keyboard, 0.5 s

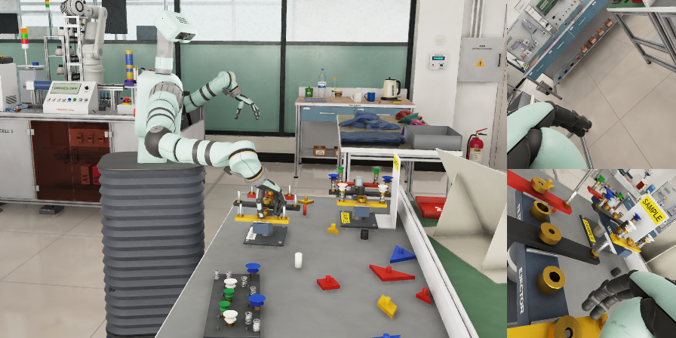R 49 468 1442, 0 100 0, 85 0 53, 38, tips 9 14 104, 20 65 106, 6 64 105. L -29 343 2515, 0 100 0, -100 0 3, 81, tips 13 10 103, 18 -89 104, 3 -90 105. Base. Camera 1382, 0 23 97, 100 -1 0

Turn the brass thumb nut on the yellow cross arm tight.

R> w23 x2 thumb 5 2 0 L> a1 r1 s1
